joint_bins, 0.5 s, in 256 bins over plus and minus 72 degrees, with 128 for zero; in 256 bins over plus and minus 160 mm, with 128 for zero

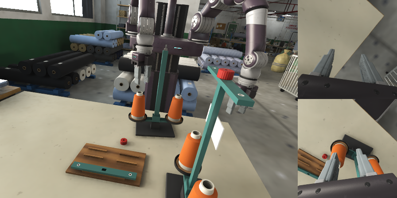R joints -17 28 34 94 2 24 -33, 420 -76 223, 0 1 -100, -74 67 1, 42. L joints 24 45 31 82 1 22 -2, 435 356 150, 0 -1 -100, -40 92 -1, 60. Torso joints 832. Base. Camera 1124 21 460, -91 -7 -42, -13 99 10

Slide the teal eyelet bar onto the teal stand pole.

134 154 112 94 128 152 88 114 128 128 128 128 128 128 128 162 128 128 128 128
